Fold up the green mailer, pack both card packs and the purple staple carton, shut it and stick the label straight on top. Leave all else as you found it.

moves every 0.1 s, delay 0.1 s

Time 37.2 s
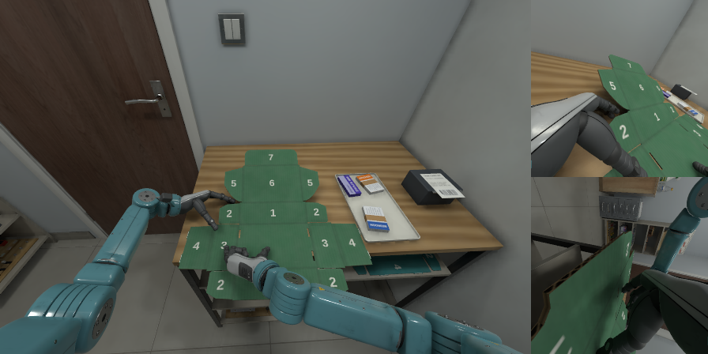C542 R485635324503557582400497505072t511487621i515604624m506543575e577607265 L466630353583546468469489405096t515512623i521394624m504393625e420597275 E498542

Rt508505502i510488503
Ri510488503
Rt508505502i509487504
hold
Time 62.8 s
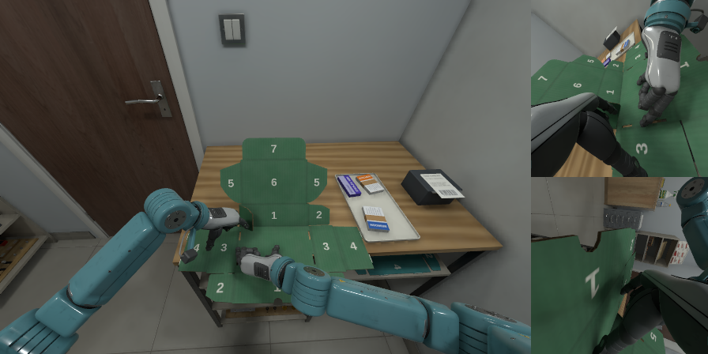C542 R492635324496557582400500495069t515487623i516598625m506543575e587602267 L472626329497600505418501442073t515512623i517393623m506456574e408600264 E498542

Rt517507501 L479499497487490491500i499501500
L479500500488489490500
L480499504489489490500
Rt517507501 L481496508490489491500
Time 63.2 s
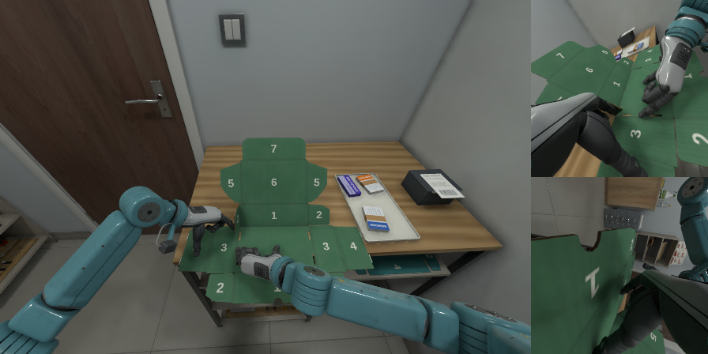C542 R492635324495557582400500495069t515487622i516598626m506543575e587602267 L463625327512599489428501431072t515512623i516394623m506456574e403599261 E498542

Rt517506501 L483494510491489491500
Rt518506501 L486494510493491492500
Rt517505501 L492497506
L497500503499498499500
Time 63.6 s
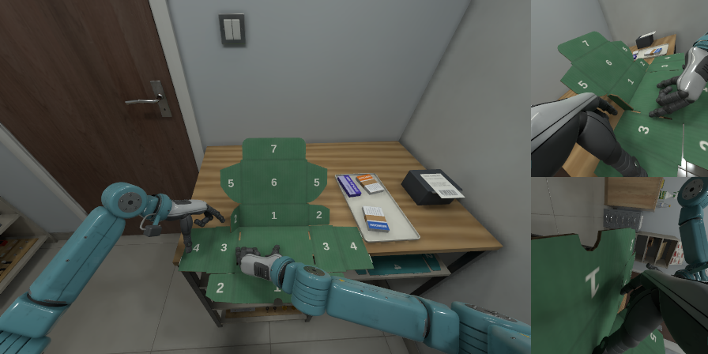C542 R492635324495557582400500494069t515486622i516598626m506543575e587602267 L457623330525595480438500422072t515512623i516394623m506456574e401599260 E498542

Rt515505501
hold
Rt514505500 L501501501
Rt513505501
Rt512505501
